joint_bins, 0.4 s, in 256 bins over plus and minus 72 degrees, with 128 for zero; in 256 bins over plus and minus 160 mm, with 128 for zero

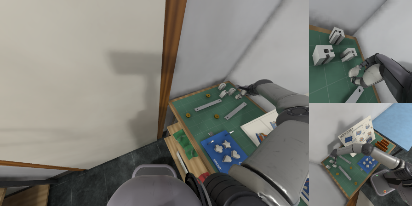R joints 113 56 21 50 -58 -29 21, 559 -567 818, 0 0 -100, 81 -59 0, 17, tips 13 18 104, 12 59 105, 5 36 57, -8 34 52. Torso joints 687. Base. Head 0 54. Camera 124 -3 1349, 58 0 -81, 0 -100 0

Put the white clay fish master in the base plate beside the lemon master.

168 118 96 163 101 119 186 6 128 127 128 128 128 128 128 128 126 128 128 126 128 128 128 128 128 128
